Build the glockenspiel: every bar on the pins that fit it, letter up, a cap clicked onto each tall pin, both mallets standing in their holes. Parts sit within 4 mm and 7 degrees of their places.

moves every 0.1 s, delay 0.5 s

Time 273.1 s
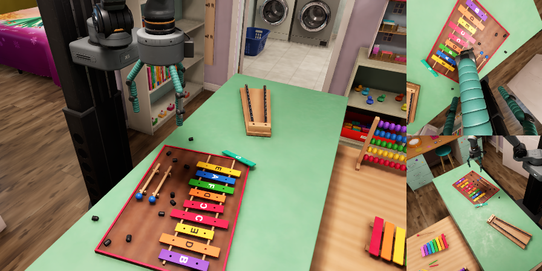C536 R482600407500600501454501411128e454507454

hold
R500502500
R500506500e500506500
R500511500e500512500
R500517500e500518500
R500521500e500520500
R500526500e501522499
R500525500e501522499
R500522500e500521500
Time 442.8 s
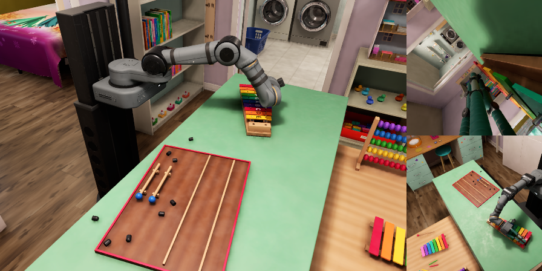C536 R581653570514522596497598478015e529596509

R498523497495500501500
R498521497
R498519497
R499511498500500501500
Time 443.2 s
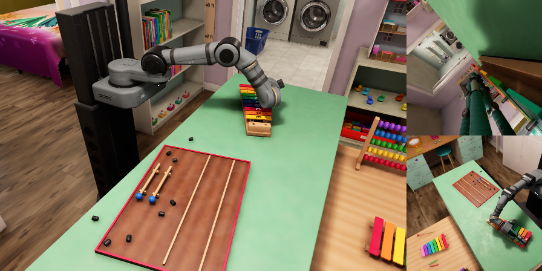C536 R581655570515524596497597477015e530598509

R499502499503500500500
R499500499504500500500
hold
hold
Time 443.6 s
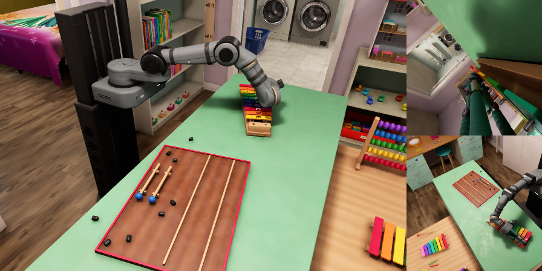C536 R581656570515527595497596474015e530597509

hold
hold
hold
hold
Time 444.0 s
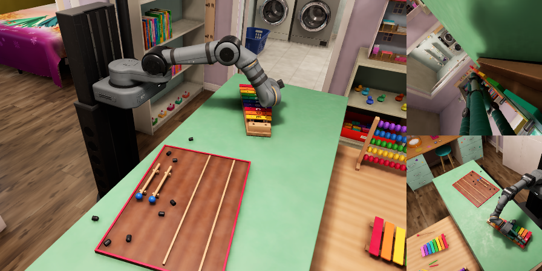C536 R581656570515526596496597475015e529596509

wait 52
R500500500500500500500
hold
hold
hold
hold
R500500500500500500510
R500500500501500500505
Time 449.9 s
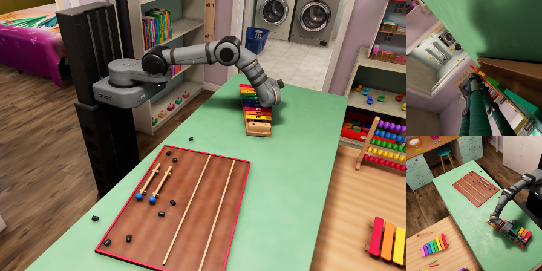C536 R581656570515526595497597474015e529596509

hold
hold
R500499500
R499490499
R496482495499501502500
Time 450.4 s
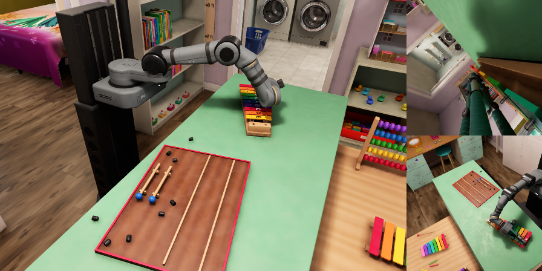C536 R581656570515526595497596474016e529596509

R486483481495502506500
R475489466492502510500
R469495456490503512500
R467500454489503514500
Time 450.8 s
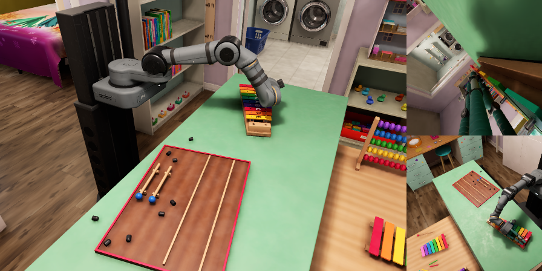C536 R581655570515526596496597475020e529596509

R466502454488504514500
R466503454488504514500
R466503453488505514500
R466504453488506514500
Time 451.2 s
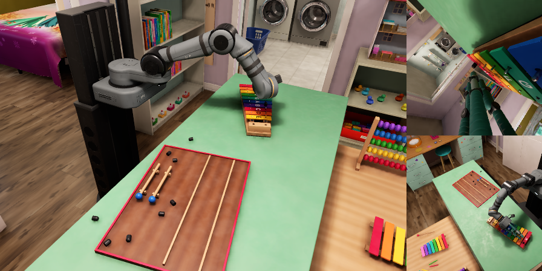C536 R574649560515535593486593467020e524585505

R466504453488506513500
R466503454488506513500
R466503453487507513500
R465504453487508512500
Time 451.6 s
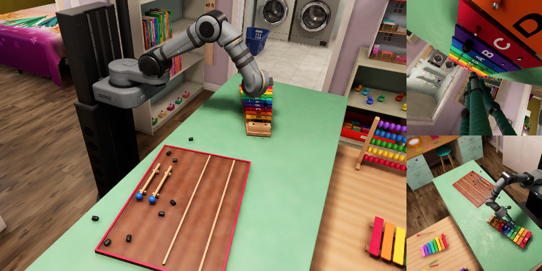C536 R559650541512553584465582454020e513572497

R465504453487508511500
R465503453487509511500
R465503453487510511500
R465504452486510510500
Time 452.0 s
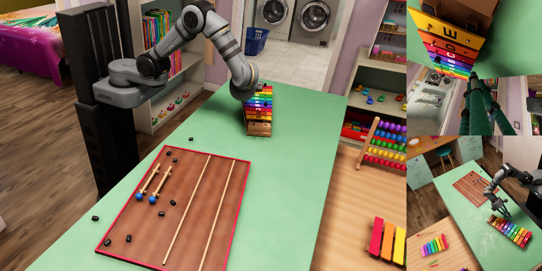C536 R545651521509568572446564446020e502563492

R465504453486510510500
R465503453486510509500
R465503453486511509500
R465504452486511508500
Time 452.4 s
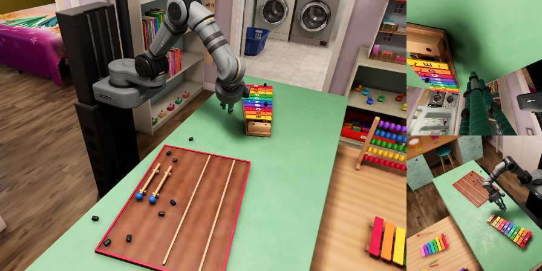C536 R530652502506582557430544444020e491557489

R465504453486511507500
R465504453486512507500
R465503453486512506500
R465503453485512505500
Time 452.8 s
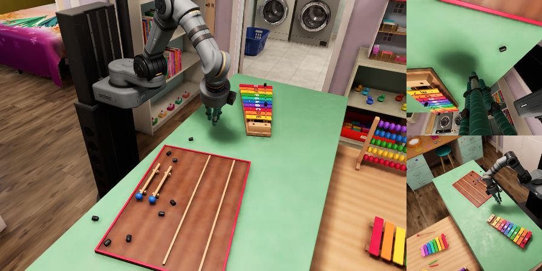C536 R515654482502592539417524449020e481553488

R467504455485512504500
R470505460487510504500
R479507471490507503500
R488509483494505501500
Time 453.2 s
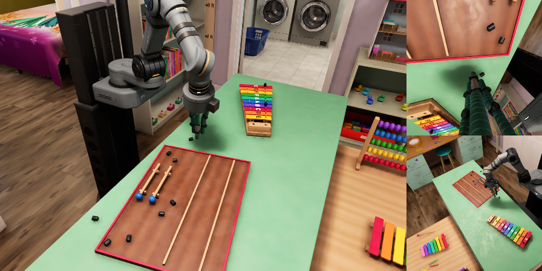C536 R500655462498598521408506462020e474550486

R496507494
R499502498
R501500500499500501500
hold
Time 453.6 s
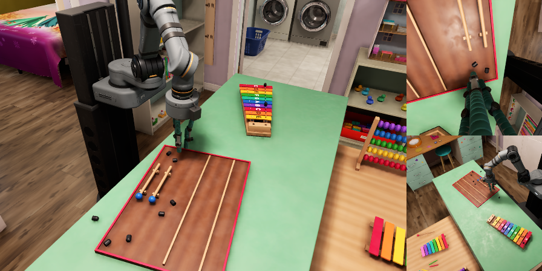C536 R486657445494600503403495477020e468549485

R500500500
hold
hold
hold
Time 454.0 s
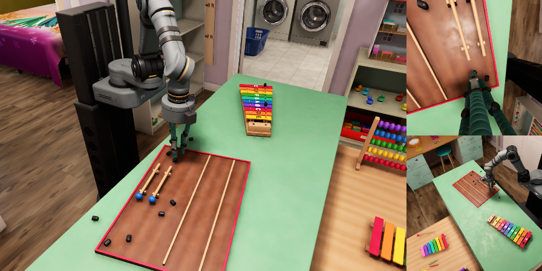C536 R484660442494600499402494480020e468550484

hold
R501503495500499500500
R503507491
R504508489500499500500
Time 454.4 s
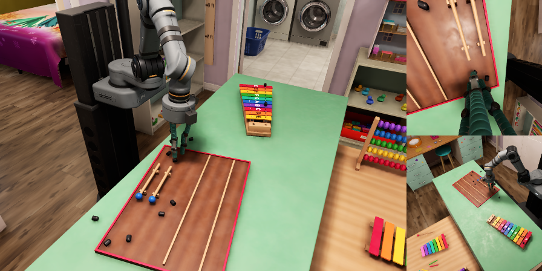C536 R484660442493600499402493480020e468550484

R503508490500499500500
R502508493
R501508497
R500507500
R500509500
